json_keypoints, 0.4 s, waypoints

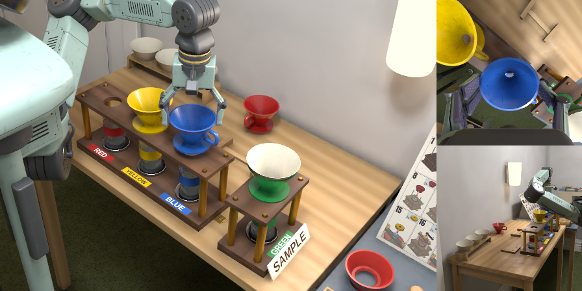R 505 -159 245, 0 0 -100, 62 -78 0, 101. Base. Camera -180 -765 906, 62 48 -62, 65 -76 6
{"arm": {"points": [504.2, -159.2, 364.6, 467.0, -112.1, 244.3, 542.4, -206.6, 244.8]}, "base": [0.0, 0.0, 0.000]}

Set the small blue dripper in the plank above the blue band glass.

{"arm": {"points": [504.7, -158.7, 348.5, 469.4, -113.3, 228.3, 541.0, -204.5, 228.7]}, "base": [0.1, 0.0, 0.000]}
